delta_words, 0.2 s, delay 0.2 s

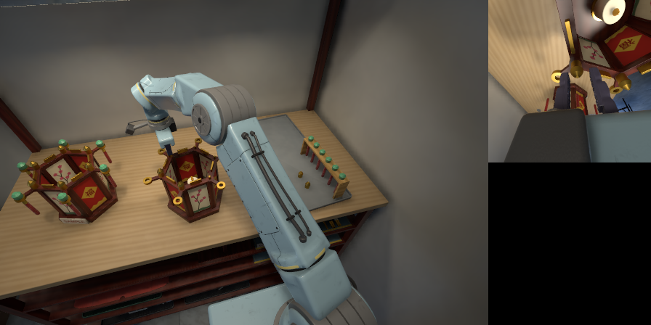R -259 530 591, 0 100 0, 42 0 -91, 28. Base. Camera 748, 0 72 69, 100 0 0

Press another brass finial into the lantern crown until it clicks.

R right 55 up 30 B500500500
